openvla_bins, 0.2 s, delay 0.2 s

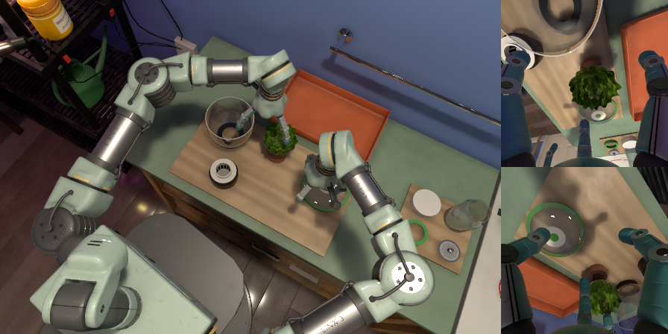R 178 52 965, -3 38 92, -96 -28 8, 99, tips 0 -58 147, 50 29 147, -49 29 147. L 47 -131 1010, -4 38 92, 31 -88 37, 142, tips 0 82 147, 71 -41 147, -71 -41 147. Base. Camera 1070, 3 -38 -92

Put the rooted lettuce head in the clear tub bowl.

132 129 126 129 128 131 178 128 128 128 128 128 128 128 128 128 132 130 129 128 128 128 255 128 128 128 128 128 128 128 128 128 128 128 128
